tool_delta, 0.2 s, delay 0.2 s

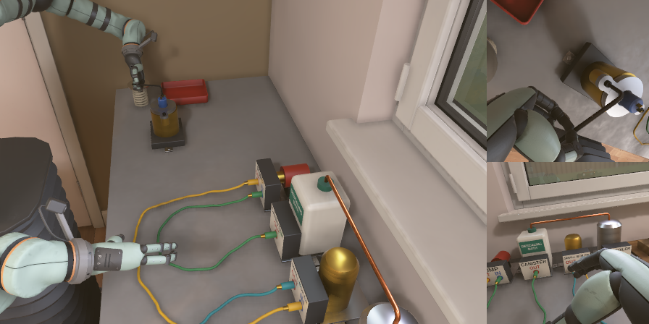R -164 555 457, 21 62 76, 97 -2 -25, 81, tips 13 -10 103, 18 89 104, 3 90 105. L -321 608 1114, 11 7 -99, -3 -100 -7, 0, tips 15 -32 90, 16 -43 92, 6 -38 52. Base. Camera 751, 1 63 78, 100 -1 0

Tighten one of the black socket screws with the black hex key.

R500500500500500500500 L500503509500513499501t503490494i502510492m500500500 B500500500
